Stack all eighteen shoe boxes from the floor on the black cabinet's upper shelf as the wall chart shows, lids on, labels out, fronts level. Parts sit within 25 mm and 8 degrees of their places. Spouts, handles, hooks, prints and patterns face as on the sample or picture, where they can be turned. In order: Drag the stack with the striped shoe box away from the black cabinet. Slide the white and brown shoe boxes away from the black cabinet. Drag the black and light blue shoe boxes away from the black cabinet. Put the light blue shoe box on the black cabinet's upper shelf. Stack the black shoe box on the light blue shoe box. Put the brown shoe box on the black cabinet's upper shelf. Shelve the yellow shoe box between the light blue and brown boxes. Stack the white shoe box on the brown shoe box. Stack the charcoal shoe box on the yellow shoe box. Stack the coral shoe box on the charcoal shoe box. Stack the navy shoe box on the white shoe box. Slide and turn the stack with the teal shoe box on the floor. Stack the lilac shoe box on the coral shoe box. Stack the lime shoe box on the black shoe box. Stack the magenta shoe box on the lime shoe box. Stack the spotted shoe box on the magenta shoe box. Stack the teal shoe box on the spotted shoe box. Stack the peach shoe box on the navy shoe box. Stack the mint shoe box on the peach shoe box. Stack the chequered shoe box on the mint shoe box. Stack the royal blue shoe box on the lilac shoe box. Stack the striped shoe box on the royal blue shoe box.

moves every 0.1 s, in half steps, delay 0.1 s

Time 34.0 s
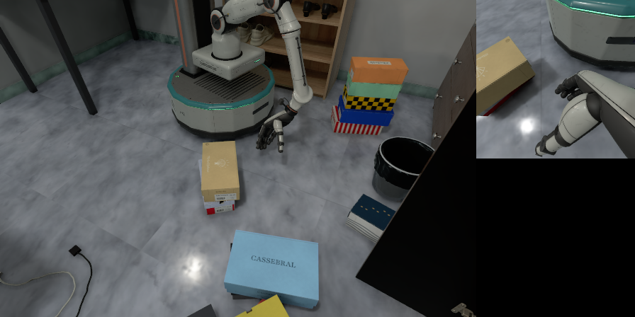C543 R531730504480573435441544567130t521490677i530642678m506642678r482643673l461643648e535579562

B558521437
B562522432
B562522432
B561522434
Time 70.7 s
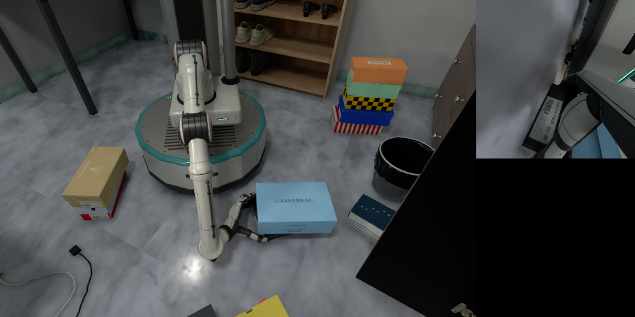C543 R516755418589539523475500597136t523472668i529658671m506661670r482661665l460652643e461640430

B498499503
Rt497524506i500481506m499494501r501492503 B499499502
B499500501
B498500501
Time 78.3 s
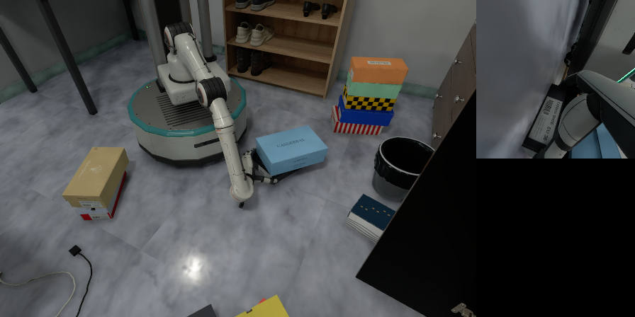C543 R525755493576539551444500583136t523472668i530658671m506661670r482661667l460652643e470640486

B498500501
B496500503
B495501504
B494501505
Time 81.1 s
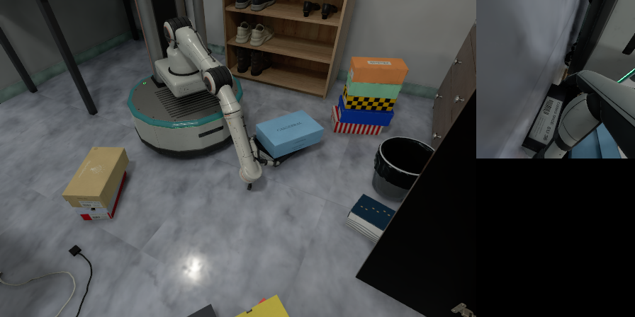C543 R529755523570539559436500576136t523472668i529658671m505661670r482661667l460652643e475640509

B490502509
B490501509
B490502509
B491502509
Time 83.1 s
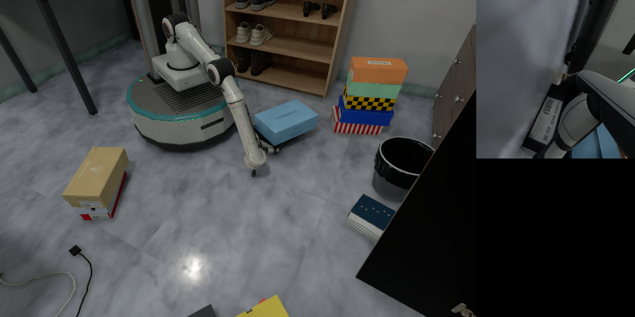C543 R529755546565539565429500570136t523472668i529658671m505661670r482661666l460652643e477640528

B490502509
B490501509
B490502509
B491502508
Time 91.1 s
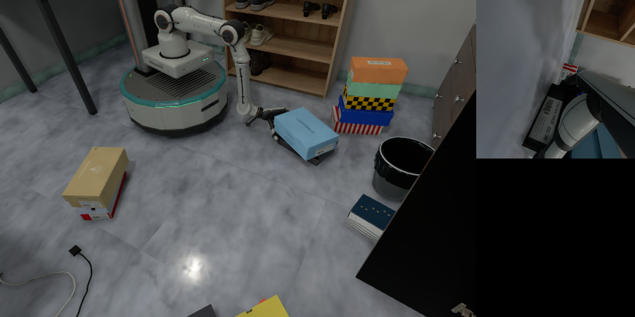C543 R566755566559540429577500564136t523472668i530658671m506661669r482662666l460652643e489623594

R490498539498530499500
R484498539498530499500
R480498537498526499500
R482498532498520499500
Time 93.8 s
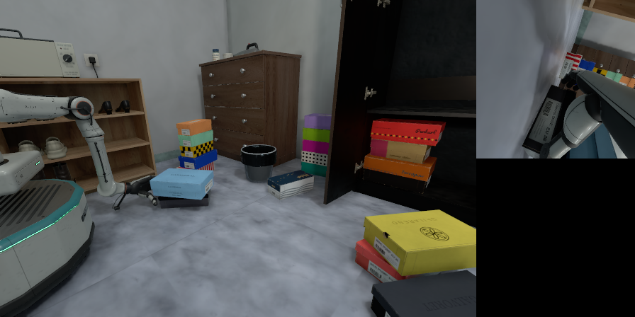C518 R383646533592539499501500600136t521457655i530677656m506677657r482678651l458673624e321513489

R450488500
R440478499
R440468499
R444462497
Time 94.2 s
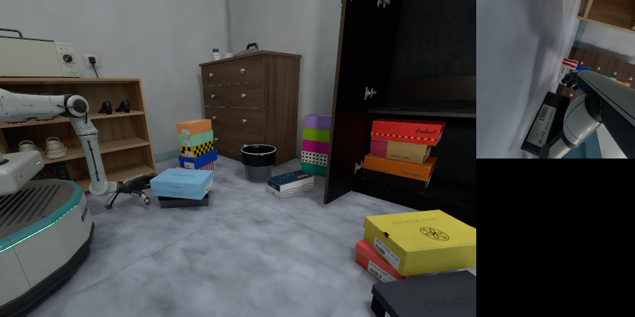C518 R373643533592539500500500600136t522456655i530677656m506677657r482678651l458673624e313510492

R454464498
R464468498
R478478499
hold
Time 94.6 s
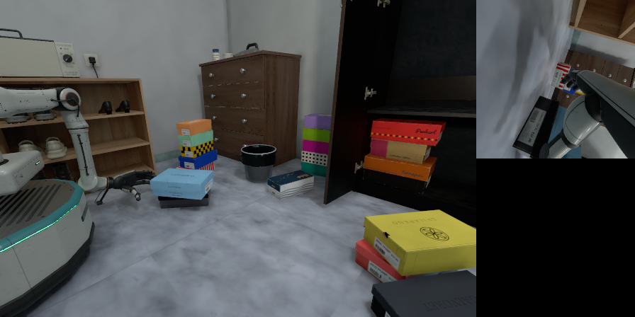C518 R362636532592539500500500600136t522456655i530677656m506677657r482678651l458673624e304503495

hold
hold
hold
R506482500500504502500t500503505i500495505m500495505r500495505l502494506
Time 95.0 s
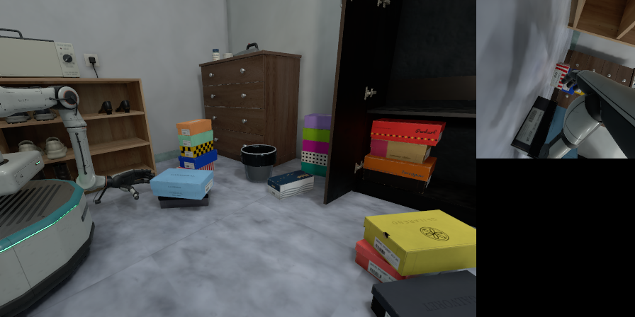C518 R361635532592539499501500600136t522456655i530677656m506677657r482678651l458673624e303502495

R512462503500506506500t500511510i500489510m500489510r500489510l502489511
R518442505502508508500t500513510i500488511m500488511r500488511l502489511
R524428505502510510500i500487510m500488510r500488510l501490509
R526420505502512510500i500487509m500488509r500487509l500488509
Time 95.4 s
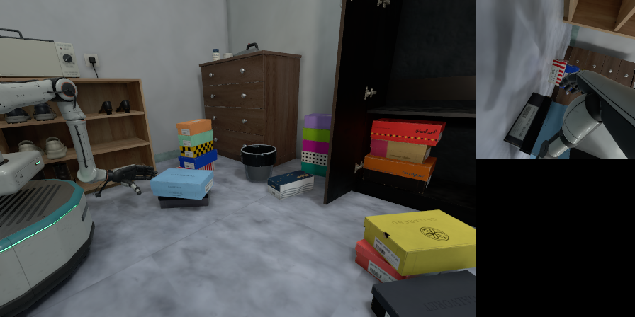C518 R364626532590543495505500600136t522467665i530666666m506666668r482667662l460662635e304493494

R524422505502512510500i500487508m500487508r500487508l500487509
R518436503500510508500t500501501i500487507m500487506r500487506l500489507
R512454501500508506500t500505503i500487504m500487503r500488503l500491506
R506476498t500511506i500488502m500488501r500489501l500493504
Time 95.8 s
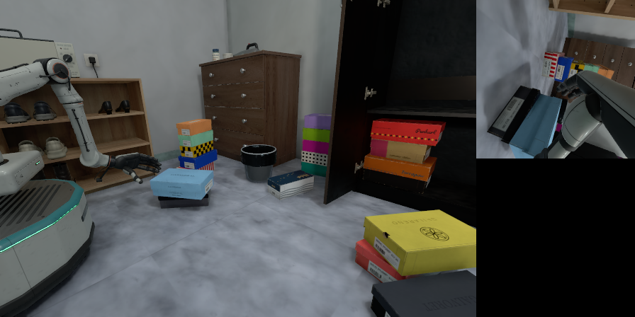C518 R368612533586549488513501599136t522471668i529649677m506649678r482650672l461646646e306475488

R502490500t500511506m500495500r500494500l500494503
Rt500512506i500496500m500495500r500494500
Rt500511504l500499500
Rt500511502m500497500
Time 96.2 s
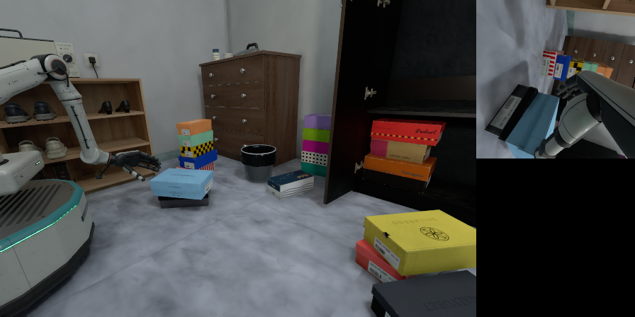C518 R369610533586550488514501599132t521485675i529638678m506639678r482640672l461636651e306472487

Rl499503499
Rt500505500
R502502500t500503501i500497501m500498500
R504510500t500501500i500499500m500499500
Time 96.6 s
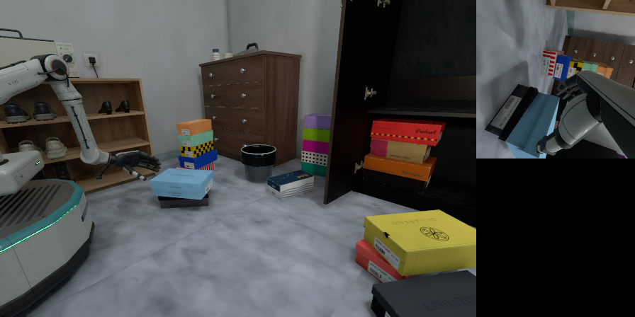C518 R369610533586550488514501599121t522495677i529638678m506638678r482638672l461637651e306472487

R506516500
R506520502m500501500
R508528502
R510534502502498500500
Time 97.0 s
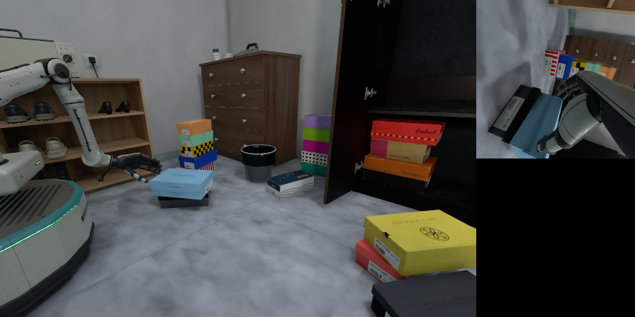C518 R370614533586550487514501599119t522496677i529637678m506637678r482638672l461638651e307475488

R512534503
R514532503
R516528501
R516522501
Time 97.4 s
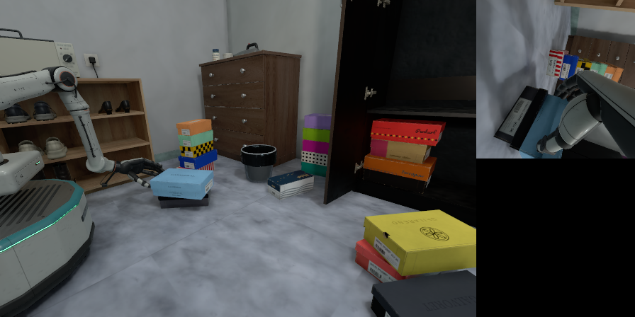C518 R373622534586550488514500599120t522496677i529637678m506637678r482638672l461638651e310483490

R516514501
R518508501
R520502501
R522498501
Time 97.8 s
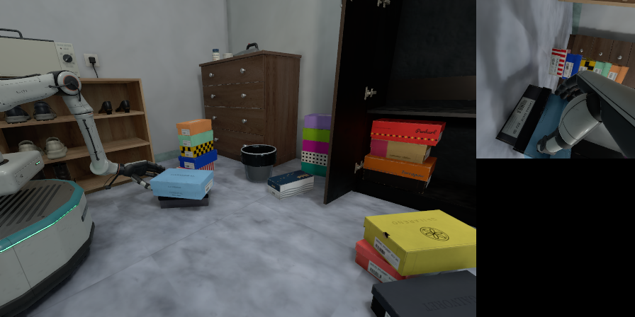C518 R377625534586550488514500599120t522495677i529637678m506637678r482638672l461638651e313487490

R526498501
R532498502
R538498502t499501500
R544498502
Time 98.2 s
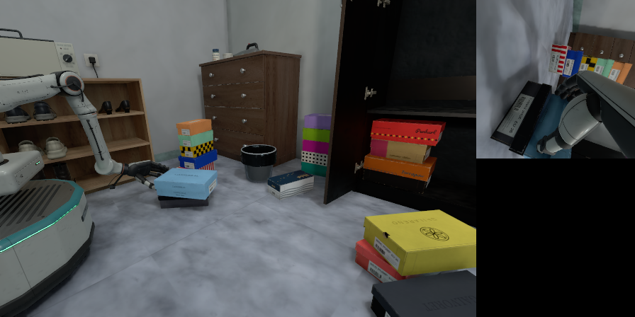C518 R383625535586550488514500599120t522495677i529637678m506637678r482638672l461638651e317488489

R548498502
R548498502t499501500
R544496502
R538496502
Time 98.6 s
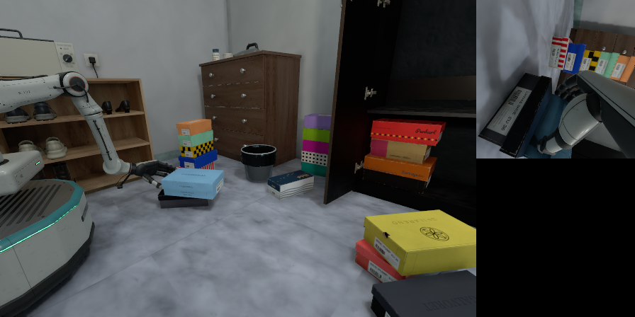C518 R393626535586550488514500599120t521496677i529637678m506637678r482638672l461638651e323489486

R530496501
R524496499
R512496501
R506498500
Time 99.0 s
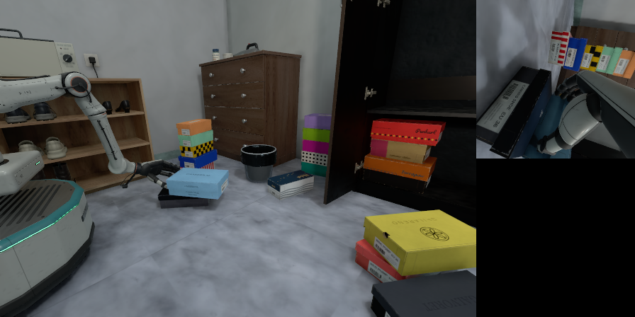C518 R399625535586550488514500599119t522496676i529637678m506637678r482638672l461638651e328489484

hold
hold
R492490500
R484482499
R476472499
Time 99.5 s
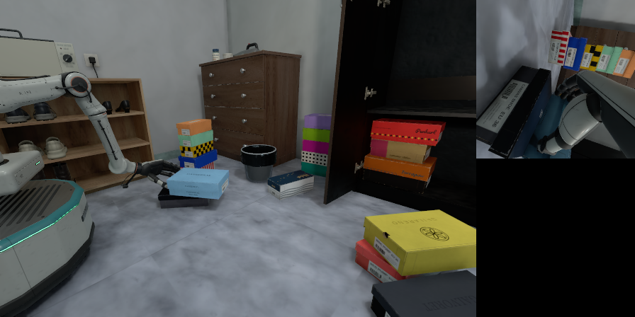C518 R399625535586550488514500599119t521496676i529637678m506637678r482638672l461638651e328489484

R468468498
R466464498
R468466496
R474472499
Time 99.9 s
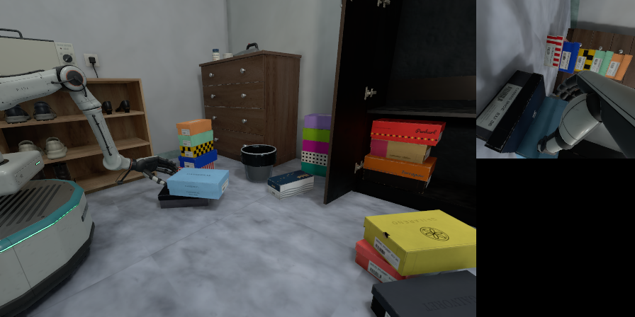C518 R393618535586550489513500599119t521496676i529637678m506637678r482638672l461638651e323482484

R480480499
R490488498
R496494500
hold
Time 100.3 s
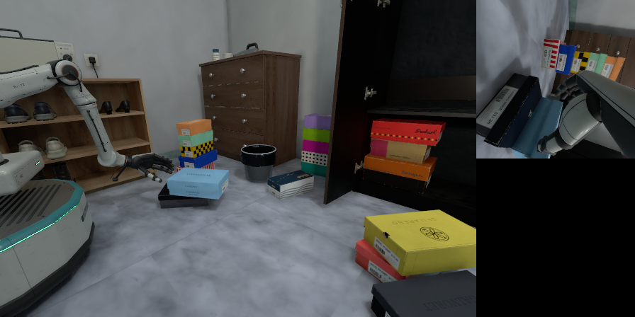C518 R388614535586550489513500599119t521496676i529637678m506637678r482638672l461638651e320478484

hold
R490486502500494500500t500498500i501503500m500502500r500502500l500502499
R476472503500488500500t500496500i501504500m500504500r500504500l500503498
R460458506500480500500i500503500r500503500
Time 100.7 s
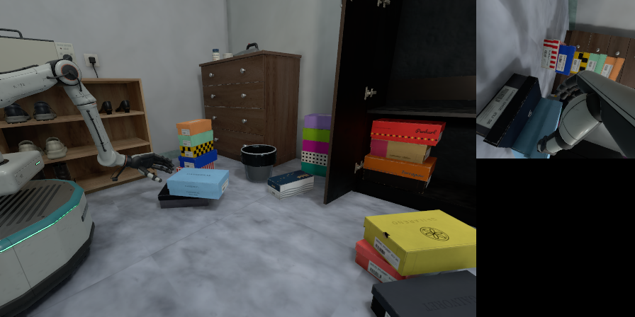C518 R387613535586550490512500599120t521495676i530638678m506638678r482638672l461638651e320477484

R448450506500474500500
R438442503500470500500
R428436501500468500500
R422434498500466500500
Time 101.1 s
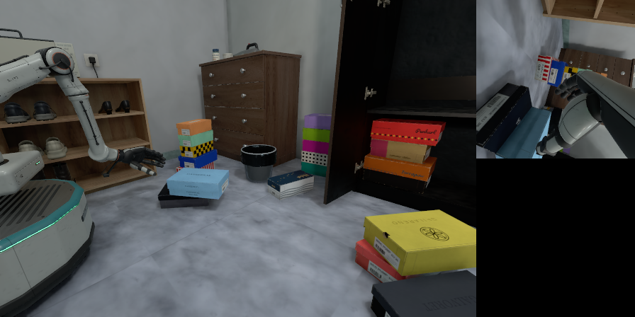C518 R376603537587550506493500600127t521492676i530641678m506641678r482641672l462636651e317466480

R422436496500468502500
R428444493500472502500
R434450491500474500500
R448462492500480500500
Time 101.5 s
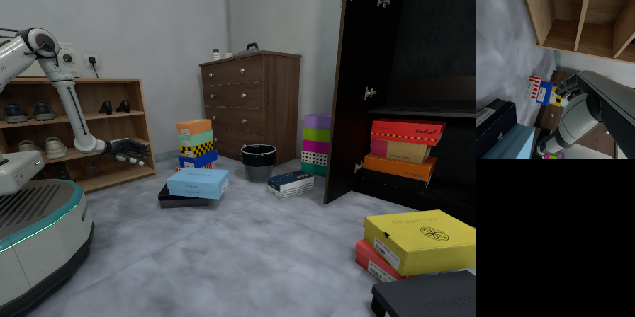C518 R359590538582550527469500595127t521492676i530641678m506641678r482641672l462636651e312451472

R464472494500486500500
R482486497
hold
hold
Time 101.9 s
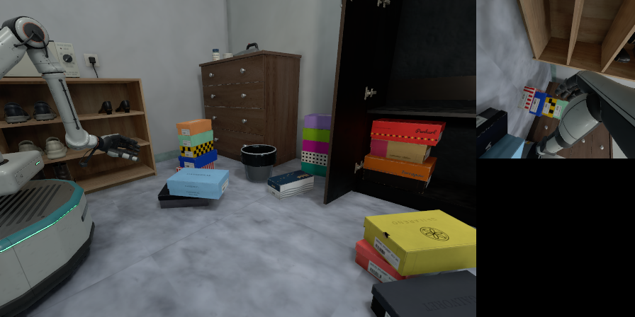C518 R351584537579550536459500591127t521492676i530641678m506641678r482641672l462636651e309446468

hold
hold
B503498501
B510494502
B518490503
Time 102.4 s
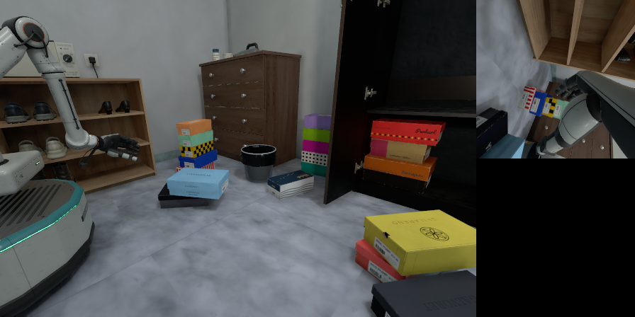C518 R351584537579550536459500591127t521492676i530641678m506641678r482641672l462636651e310446468

B525486505
B531482506
B537478507
B542475508
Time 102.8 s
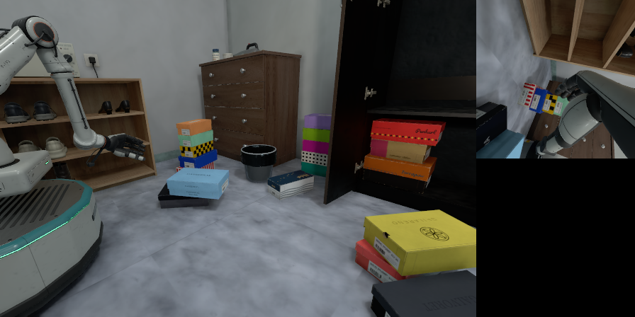C518 R361584538579550537458500591127t521492676i530641678m506641678r482641672l462636651e320446468

B547473510
B552471511
B555469511
B557467511
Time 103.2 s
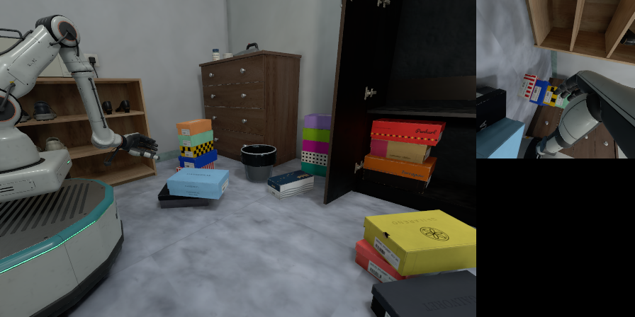C518 R380584539577550539455500589127t521492676i530641678m506641678r482641672l462636651e342446468

B559466511
B561465512
B562465512
B562465512
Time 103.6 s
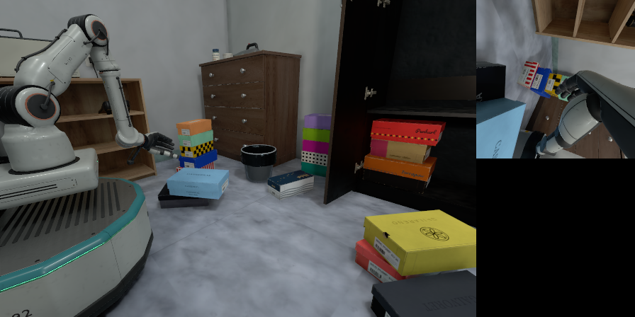C518 R405584542576550542452500588127t521492676i530641678m506641678r482641672l462636651e369446470

B560465512
B557467512
B554469511
B550471510
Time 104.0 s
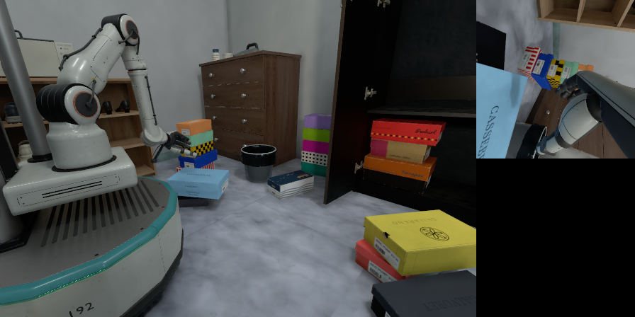C518 R430584546574550544449500586127t521492676i530641678m506641678r482641672l462636651e397446472

B546473509
B540477508
B534480507
B528484505
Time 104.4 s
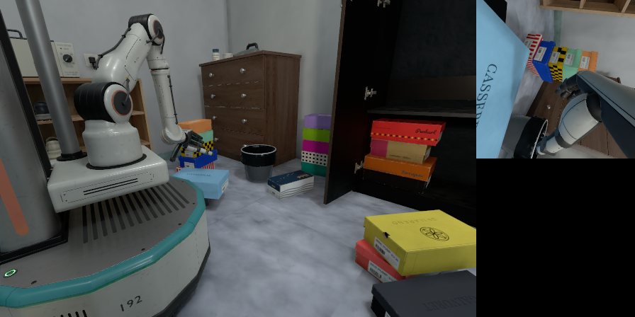C518 R449584549573550546446500584127t521492676i530641678m506641678r482641672l462636651e418446475

B522487504
B515492503
B507496502
hold
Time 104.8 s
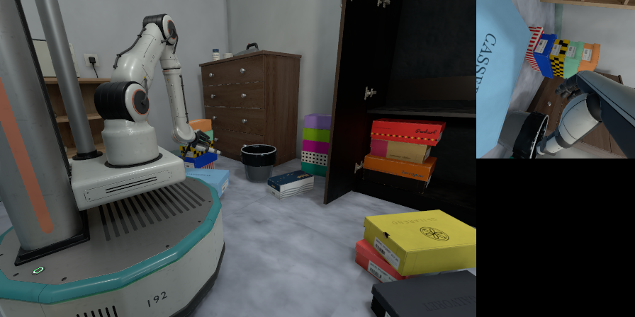C518 R459584551572550547445500584127t521492676i530641678m506641678r482641672l462636651e428446476

hold
hold
hold
R510492512503498496500
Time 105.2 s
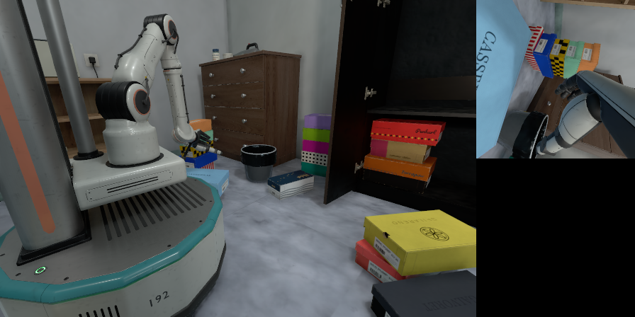C518 R459584551572550547445500584127t521492676i530641678m506641678r482641672l462636651e429446477

R521482527506494491500
R536472542509490488500
R548466553510486482500
R560460557511484478500
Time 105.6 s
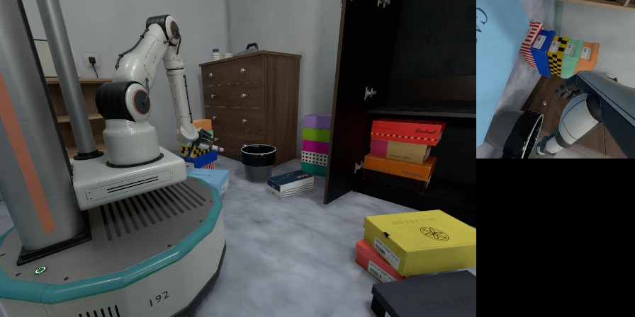C518 R463580557573544552442500581127t521492676i530641678m506641678r482641672l462636651e432446477

R564456558514482474500
R566456555514482472500
R568458549512482470500
R565460542511482468500
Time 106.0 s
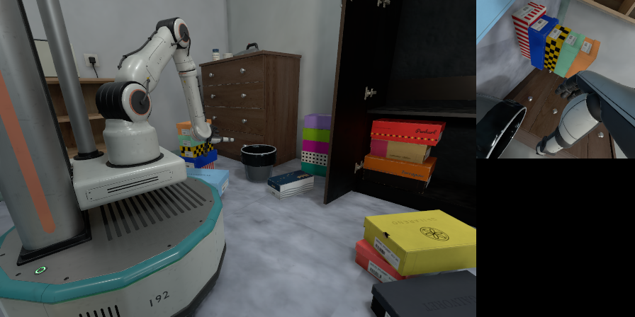C518 R477571571572525565432506573127t521492676i530641678m506641678r482641672l462636651e441450476

R562464535510482469500
R559468529510482469500
R556472524508482469500
R551474519509482467500
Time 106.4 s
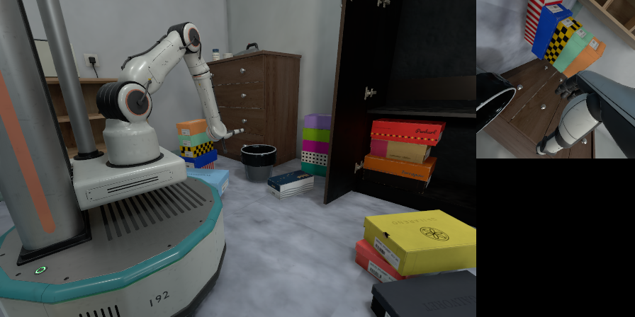C518 R490562580566503575425518564127t521492676i530641678m506641678r482641672l462636651e451454475

R549478512507484467500
R543484507506484469500
R542486503506482469500
R539492498505482468500
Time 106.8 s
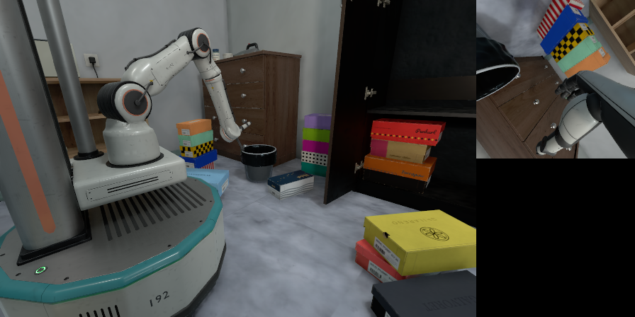C518 R500556583553484583424533555127t521492676i530641678m506641678r482641672l462636651e460460474

R536494495505482468500
R532500492505482468500
R529504490505482468500
R524508484503482468500
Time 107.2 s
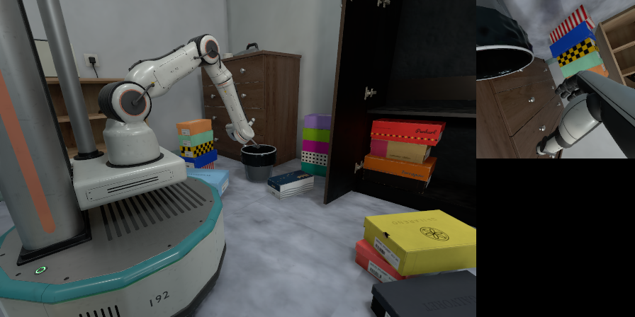C518 R507555583535470589427550546127t521492676i530641678m506641678r482641672l462636651e468466471

R520512482502482470500
R517514479502480470500
R515520477502480470500
R512524472502480470500
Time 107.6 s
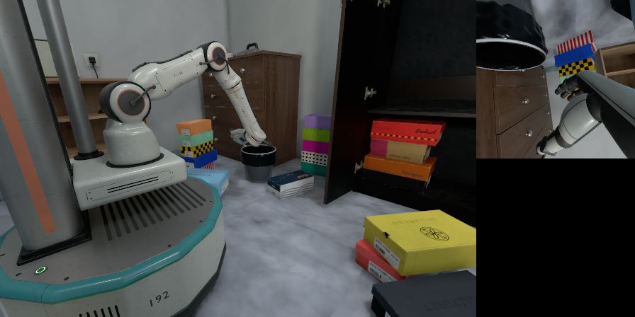C518 R510558580513462592434566537127t521492676i530641678m506641678r482641672l462636651e475472468

R508528469502480470500
R505532466502478470500
R503536464502476472500
R500538461499476473500
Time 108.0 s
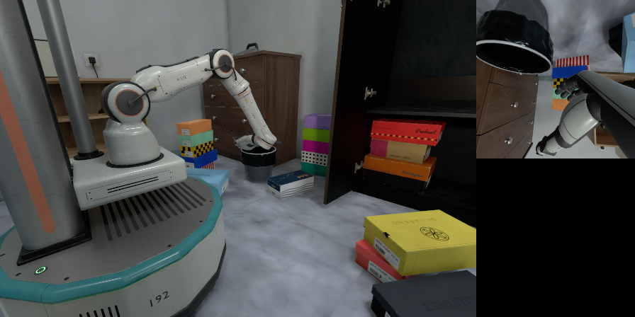C518 R511564573488460591446580528127t521492676i530641678m506641678r482641672l462636651e481479465

R497542456499476473500
R495546454499476473500
R494550452501474474500
R492550449501474476500
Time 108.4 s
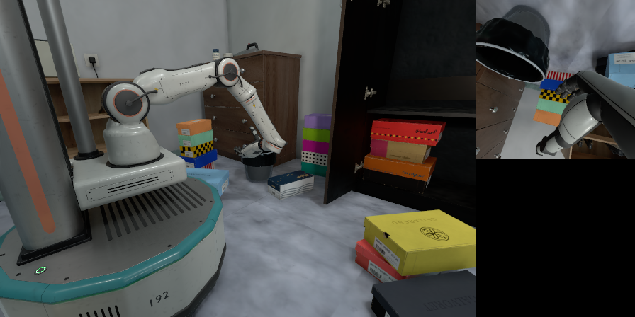C518 R509574563463465586459589519127t521492676i530641678m506641678r482641672l462636651e486487462

R491554447499472475500
R489554445499472477500
R488556440499470477500
R486556438498470479500
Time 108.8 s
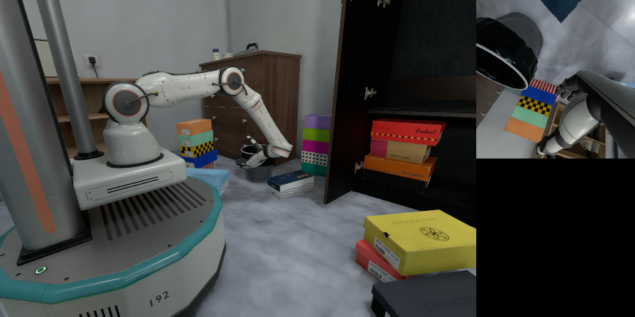C518 R506587551440474576473596511127t521492676i530641678m506641678r482641672l462636651e490495459

R485558436498470481500
R485558434498468481500
R484558431498466481500
R484558429497466483500
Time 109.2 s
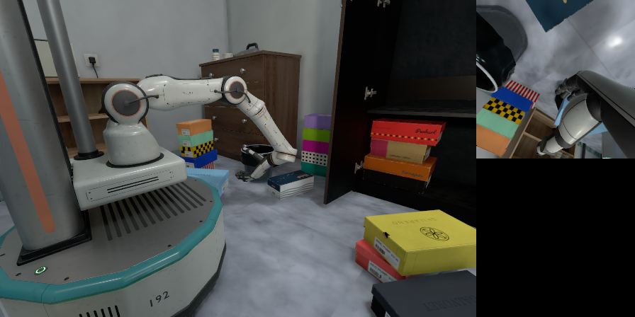C518 R502601536421485560486599505127t521492676i530641678m506641678r482641672l462636651e492502457

R484558429497466485500
R481554435499468487500
R477546444498472489500
R472536459498478491500
